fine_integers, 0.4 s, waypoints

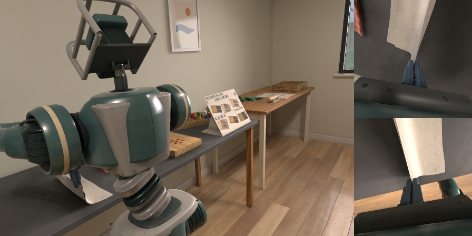R 274 98 898, 0 -7 -100, 1 -100 7, 2. L 589 102 899, 16 -21 -97, -1 98 -21, 2. Base. Camera -582 388 1336, 68 -69 -25, -72 -69 -8
27440,9763,89815,30764,152,-33,204,58932,10192,89900,-391,29662,-3159,207,0,0,0

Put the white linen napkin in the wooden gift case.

27468,13121,86046,30465,124,-24,336,58928,13649,86062,-519,29498,-4689,366,-2,-14,0
